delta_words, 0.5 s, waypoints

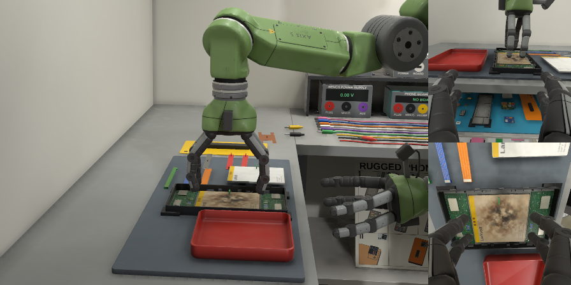R 30 330 1066, 0 100 -1, 100 0 -8, 97, tips 18 -56 147, 18 56 147, -18 56 147, -18 -56 146. L 205 351 1008, -98 17 7, 7 0 100, 126, tips 18 74 147, 18 -74 147, -18 -74 146, -18 74 147. Base. Camera 379, 0 24 97, 100 -1 0

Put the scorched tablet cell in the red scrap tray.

R down 21 tipaway 0 open 1t500500500i500500500m500500500r500501500 L right 1 down 1 away 1 tipaway 0t500500500i500501500m500500500r500500501
